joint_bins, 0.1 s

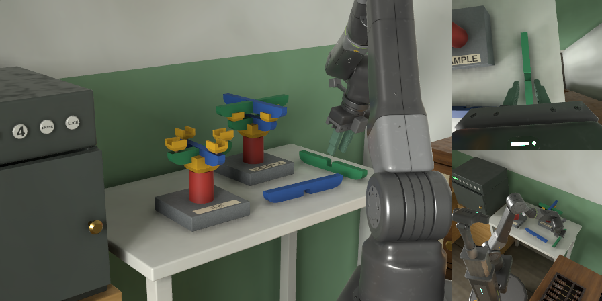R joints 61 35 84 17 44 -44, 320 -494 845, 33 -16 -93, -46 -89 -1, 31. Torso joints 326. Base. Camera -103 1054 1310, 41 -87 -28, -90 -43 -1

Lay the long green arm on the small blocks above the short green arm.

128 128 128 128 128 128 73 128 128 128 128
